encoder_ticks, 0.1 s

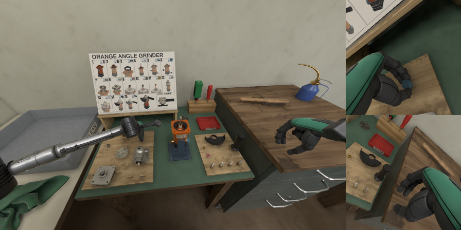R joints -24 58 49 139 67 -83 21, 377 -363 204, 0 0 -100, 100 3 0, 24, tips 15 27 125, 24 66 125, 6 66 126, -10 40 66, -22 39 59. L joints 65 46 -76 104 27 -76 80, 558 169 28, 4 1 -100, -96 -28 -4, 15, tips 15 -30 124, 24 -60 126, 6 -60 125, -10 -42 58, -22 -41 53. Torso joints 227. Base. Head 0 31. Camera 153 0 518, 77 0 -64, 0 -100 0
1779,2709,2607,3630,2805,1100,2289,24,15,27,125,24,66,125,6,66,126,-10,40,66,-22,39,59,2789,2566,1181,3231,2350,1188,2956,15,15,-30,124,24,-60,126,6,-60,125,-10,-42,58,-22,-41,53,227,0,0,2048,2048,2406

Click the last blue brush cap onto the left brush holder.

1779,2709,2607,3630,2805,1100,2289,24,15,27,125,24,66,126,7,66,126,-10,40,66,-21,39,59,2791,2567,1185,3235,2355,1184,2956,0,16,-38,123,23,-56,125,6,-56,124,-10,-41,58,-21,-41,53,227,0,0,2048,2049,2406
